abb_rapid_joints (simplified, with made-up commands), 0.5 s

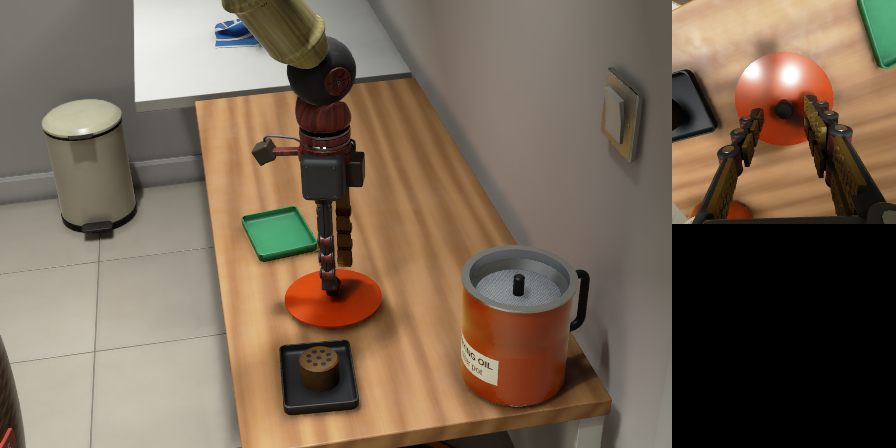R joints -37 31 33 82 0 33 37, 514 365 63, 0 0 -100, 0 100 0, 46. Torso joints 262. Camera 706 -734 816, -14 84 -53, 99 14 -4
MoveAbsJ [-37.1,31.1,33.2,81.8,-0.5,33.4,37.4], v10, fine, tool0;
g_MoveTo 46.4;
Set_torso [261.7];

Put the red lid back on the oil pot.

MoveAbsJ [-36.9,32.9,34.0,80.9,0.4,31.5,36.5], v50, fine, tool0;
g_MoveTo 11.5;
